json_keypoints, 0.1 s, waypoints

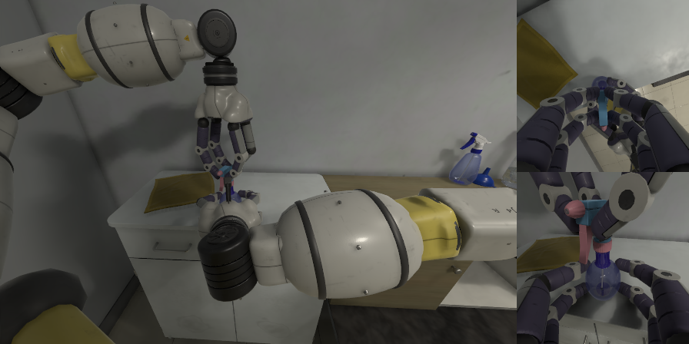R 586 356 45, 77 54 -35, 57 -82 0, 50, tips 29 -38 234, 29 38 233, -29 44 234, -29 -44 234. L 590 358 173, -1 0 -100, 3 -100 0, 5, tips 30 13 234, 29 -17 234, -29 -18 234, -29 21 235. Camera 164 41 430, 80 40 -45, 45 -89 0
{"right": {"points": [493.8, 291.7, 88.0, 565.6, 384.8, 45.5, 605.9, 327.1, 45.4], "thumb": [29.5, -38.0, 233.6], "index": [29.5, 38.0, 233.2], "middle": [-29.5, 43.9, 233.5], "ring": [-29.5, -44.4, 234.1]}, "left": {"points": [590.6, 358.3, 293.1, 590.1, 345.2, 173.2, 589.5, 370.5, 173.1], "thumb": [29.7, 13.5, 233.9], "index": [29.5, -17.4, 234.4], "middle": [-29.5, -18.1, 233.7], "ring": [-29.5, 20.8, 234.6]}}

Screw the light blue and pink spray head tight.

{"right": {"points": [494.5, 289.5, 86.7, 568.8, 378.6, 45.0, 602.1, 333.1, 45.2], "thumb": [29.5, -26.4, 230.6], "index": [31.5, 22.5, 229.2], "middle": [-27.5, 27.2, 229.8], "ring": [-27.5, -26.9, 229.8]}, "left": {"points": [591.8, 358.1, 292.2, 590.4, 342.1, 172.3, 590.0, 373.6, 172.2], "thumb": [29.7, 17.5, 233.9], "index": [29.5, -21.4, 234.4], "middle": [-29.5, -22.1, 233.7], "ring": [-29.5, 24.8, 234.5]}}
